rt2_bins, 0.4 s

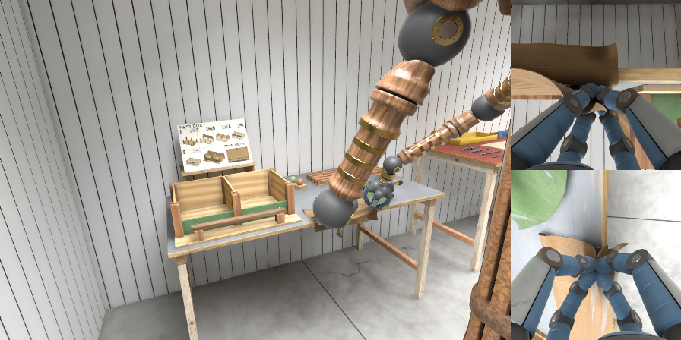R 715 -174 24, 42 -1 -91, -63 72 -30, 4, tips 0 -13 173, 12 0 172, 0 10 172, -9 -1 171. L 718 137 28, 82 -2 -57, -39 71 -58, 0, tips 0 10 181, 10 2 184, -1 -10 184, -12 -2 183. Base. Camera -408 789 683, 92 -27 -30, -31 -95 -7

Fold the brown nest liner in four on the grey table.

0 128 128 128 128 128 128 194 128 114 133 145 128 135 128 146 135 111 127 135 128 128 128 128 128 128 255 128 128 128 128 128 128 128 128 128 128 128 128 128 128 128
